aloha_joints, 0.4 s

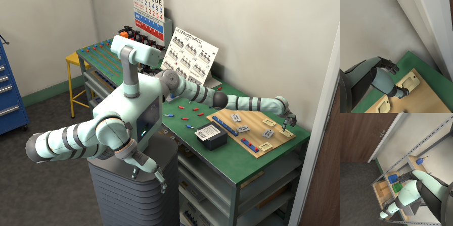R joints 44 127 -11 98 150 -94 41, 357 -433 504, 0 0 -100, 100 0 0, 81, tips 13 -10 103, 18 89 104, 3 90 105. L joints 44 39 -2 52 31 -91 83, 585 542 56, -1 0 -100, -45 -89 0, 49, tips 12 -8 105, 20 -70 105, 6 -70 105. Torso joints 310. Base. Camera 768 -1016 1284, -39 69 -60, 88 46 -4
[0.768, 0.685, -0.033, 0.911, 0.549, -1.582, 1.447, 0.61, 0.012, -0.008, 0.105, 0.020, -0.070, 0.105, 0.006, -0.070, 0.105, 0.772, 2.212, -0.193, 1.713, 2.618, -1.639, 0.717, 1.00, 0.013, -0.010, 0.103, 0.018, 0.089, 0.104, 0.003, 0.090, 0.105, 0.310, 0.000, 0.000, 0.000]

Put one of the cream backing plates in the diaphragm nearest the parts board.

[0.765, 0.684, -0.036, 0.910, 0.545, -1.564, 1.440, 0.61, 0.012, -0.008, 0.104, 0.020, -0.070, 0.105, 0.006, -0.070, 0.105, 0.768, 2.211, -0.190, 1.712, 2.617, -1.639, 0.717, 1.00, 0.013, -0.010, 0.103, 0.018, 0.089, 0.104, 0.003, 0.090, 0.105, 0.310, 0.000, 0.000, 0.000]
